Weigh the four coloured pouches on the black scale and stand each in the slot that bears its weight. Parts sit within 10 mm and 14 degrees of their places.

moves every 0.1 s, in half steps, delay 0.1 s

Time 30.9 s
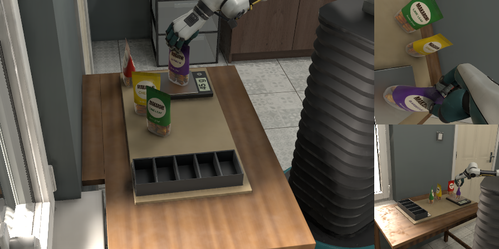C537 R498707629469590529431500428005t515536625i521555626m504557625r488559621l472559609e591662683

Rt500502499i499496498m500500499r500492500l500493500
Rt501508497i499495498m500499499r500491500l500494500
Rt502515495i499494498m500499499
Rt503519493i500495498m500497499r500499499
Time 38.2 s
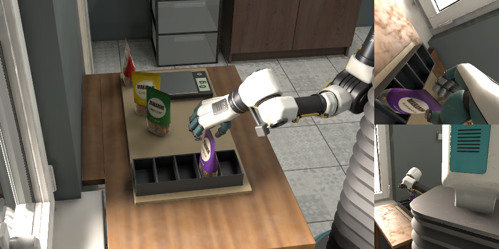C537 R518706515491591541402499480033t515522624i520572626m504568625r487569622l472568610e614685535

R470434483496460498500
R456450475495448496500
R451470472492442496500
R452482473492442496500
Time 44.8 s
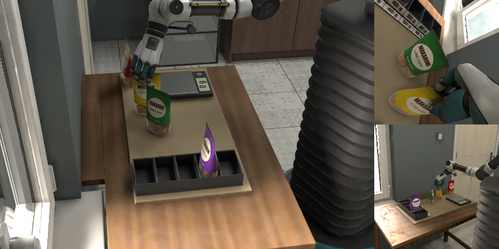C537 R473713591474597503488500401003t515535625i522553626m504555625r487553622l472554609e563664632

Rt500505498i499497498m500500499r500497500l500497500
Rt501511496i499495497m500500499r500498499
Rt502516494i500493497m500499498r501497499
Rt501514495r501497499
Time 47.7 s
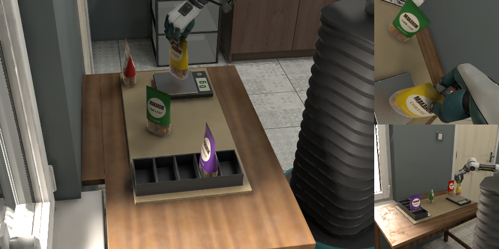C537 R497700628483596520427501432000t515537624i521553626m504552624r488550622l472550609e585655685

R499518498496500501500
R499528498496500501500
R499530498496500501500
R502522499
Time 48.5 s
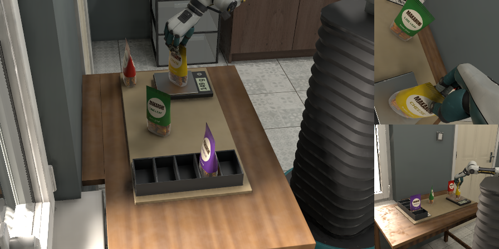C537 R496707628482597517427499432000t515537624i521553626m504552624r488550622l472550609e588659683

Rt500506498i499495498r500499499
Rt501500500i500499500r500499500
Rt500498500i500502500m500502500r500502500l500502500
Rt500496500i500504500m500505500r500505500l500505500
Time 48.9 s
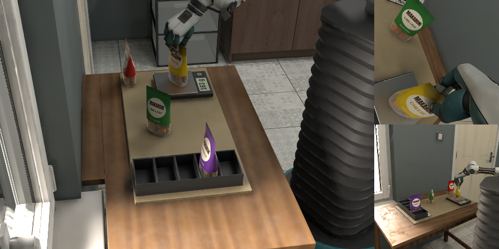C537 R497707628482597517427499432001t515536624i521553626m504552624r488550622l472550609e588659683

Rt500490500i500514500m500513501r500518501l499516501
Rt500487500i500515500m500513501r500514500
Rt500492500i500510500m500510501r500508499
Rt500499500r500505499l501507499
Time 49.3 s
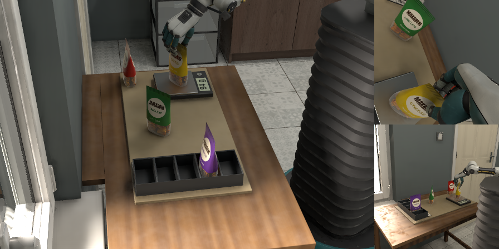C537 R497707628482597517427499432021t515527624i521564626m504563625r488564623l471564610e588659682

hold
Rm500501500
Rl500501500
hold
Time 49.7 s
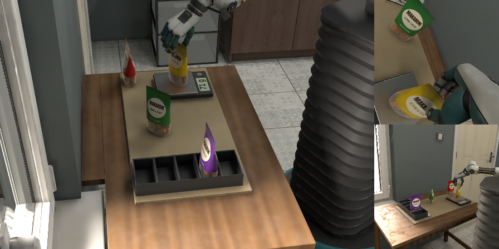C537 R496707628482597517427499432027t515526624i521568626m504567625r488568622l472570609e588659682

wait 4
R506496501503504500500t500505500i500494500m500495500r500495500l500495500
R507496502504508502500
R507498502503508500500i500494500m500495500r500495500l500495500
Rt499504500i500494500m500495500r500495500l500495500
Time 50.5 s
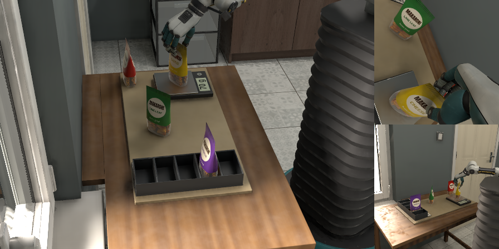C537 R497707628482597519425499434019t516529624i521564626m504564625r488565622l472567609e588660682

R502496499i500494500m500495500r500495500l500495500
Rt500504500i500494499m500495500r500495500l500495500
Rt500504500i500493499m500495500r500495500l500495500
Rt500504500i500494500m500495500r500495500l500495500
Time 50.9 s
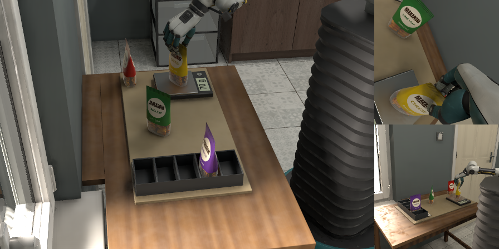C537 R497707628483597519424499435009t515533624i521557626m504558625r488559622l472561609e589660682

Rt500504500m500495500r500495500l500495500
Rt500501500i500499500m500497500r500494500l500494500
Rt501506498i500497498m500500499r500494500l500494500
Rt502512496i499495497m500499498
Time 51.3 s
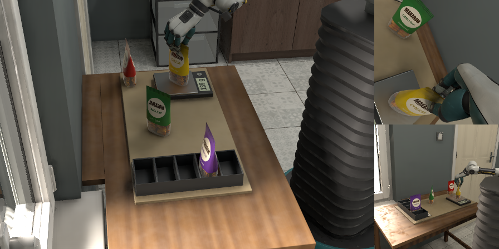C537 R497706628483597519424499435002t515535625i521552626m504553626r488553622l472555609e588660682

Rt502515494i499492496m500498498r500498499
Rt501514495r500498499
Ri499490497
R499486496
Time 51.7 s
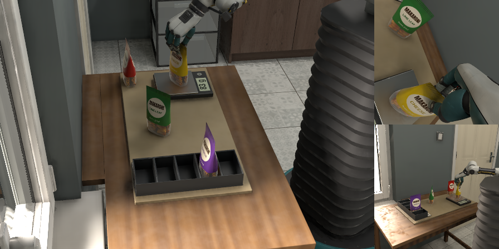C537 R497707628483597519424500435000t515538624i521553625m504552624r487550622l472550609e589660682

R496466491500504500500
R485444476500508500500i500490496l500499500
R469426456500512500500
R457420437501514502500
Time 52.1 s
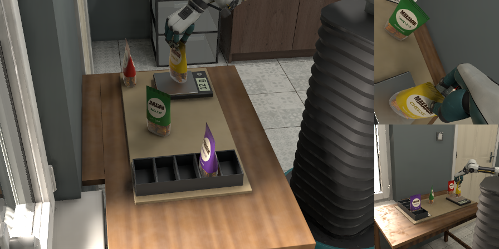C537 R496702627484597520422500437000t515538624i521553626m504552624r487550622l472550609e586660681

R447422427502516499500
R445430424502518499500
R443432421500518500500
R443436418501518502500
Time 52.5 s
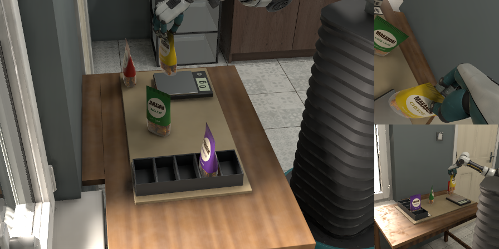C537 R486687614486597521416500446000t515538624i522552626m504552624r487550622l472550609e576670655

R443438418501520502500
R442440416500520500500
R443444415500518500500
R448450411501518502500
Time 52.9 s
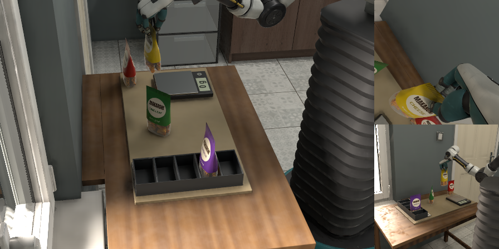C537 R475676598490597523410500457000t516538624i522552626m504552624r487550622l472550609e566666624

R456462405501516502500
R469476408501514502500
R483492425500510503500
R495502454500508503500
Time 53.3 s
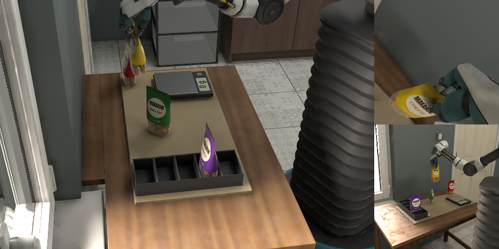C537 R466668580493597524406501467000t516538624i522552626m504552624r487550622l472550609e559653602

R500502480
R502498496t500513496r501497499
hold
hold
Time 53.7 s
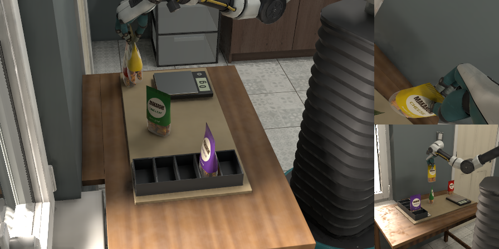C537 R465669574493597524405500470000t515538624i522552626m504552624r487550622l472550609e560651598

hold
hold
R503496500
R504496502
hold
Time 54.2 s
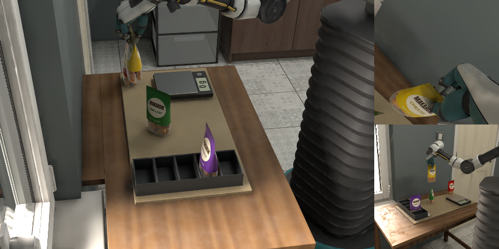C537 R465669574493597524405500470000t515537624i522552626m504552624r488549622l472549609e560651597

hold
hold
B501503500
B505510500
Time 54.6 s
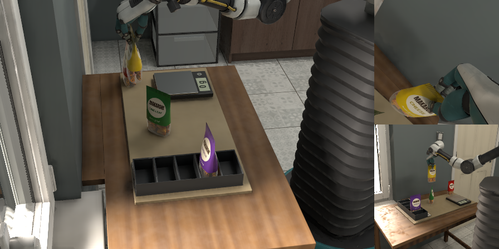C537 R465669574493597524405500470000t515537624i522552626m504552624r488549622l472549609e560651598

B510522500
B515534500
B520543500
B524551500
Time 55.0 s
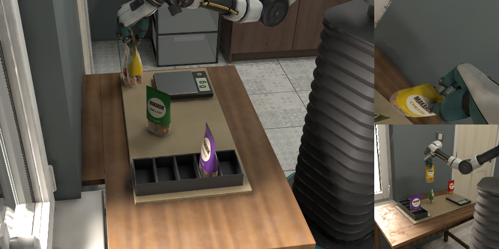C537 R466669566493597524405500470000t515537624i522552626m504552624r488549622l472549609e562651588

B526557501
B527560501
R502496503 B528560500
B528559500
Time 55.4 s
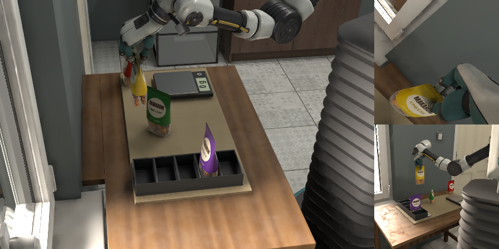C537 R471669540492597524405500470000t515537624i522552626m504552624r488549622l472549609e566651564

B525555500
B522549500
B518540500
B514529501
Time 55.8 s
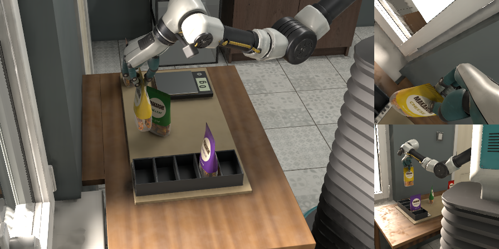C537 R476669515493597525405500470000t515537624i522552626m504552624r488549622l472549609e571651539

B508517501
hold
Rt499513495i498490496m501499500
hold
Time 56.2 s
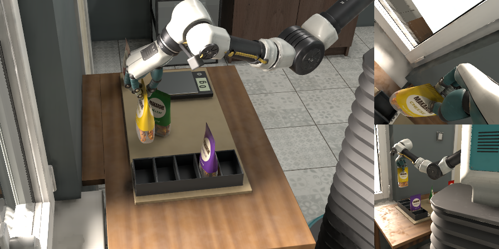C537 R477669505492597525405500470000t515537624i522552626m504552624r488549622l472549609e572651530

hold
hold
hold
hold
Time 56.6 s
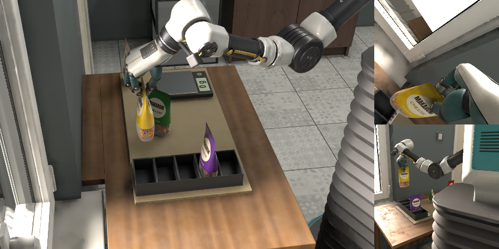C537 R477669506493597524405500470000t515538624i520553626m505552624r488549622l472549609e572651530

hold
hold
hold
hold
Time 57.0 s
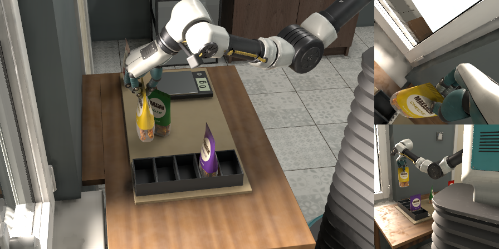C537 R477669506492597524405500470000t515538624i520553626m505552624r488549622l472549609e572651530

R500514503
R495538506497502500500
R494566509
R496580505
